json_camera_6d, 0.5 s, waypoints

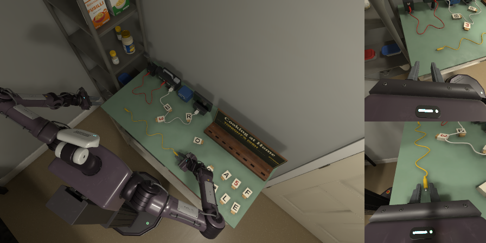R -24 217 1404, -59 -28 76, 70 -65 30, 21. L -540 -131 1429, 61 -3 80, 47 82 -33, 30. Base. Camera 1389, 2 -41 -91
{"right": {"position": [-0.024, 0.217, 1.404], "rotation": [-0.403, -0.709, -0.578, 0.700, -0.646, 0.304], "gripper": 0.021}, "left": {"position": [-0.540, -0.131, 1.429], "rotation": [0.644, -0.568, -0.512, 0.467, 0.822, -0.325], "gripper": 0.030}, "base": [0.000, 0.000, 0.000]}

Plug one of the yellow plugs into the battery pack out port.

{"right": {"position": [-0.029, 0.216, 1.312], "rotation": [-0.404, -0.711, -0.576, 0.701, -0.645, 0.304], "gripper": 0.021}, "left": {"position": [-0.445, -0.074, 1.420], "rotation": [0.687, -0.425, -0.589, 0.230, 0.897, -0.378], "gripper": 0.027}, "base": [0.000, 0.000, 0.000]}
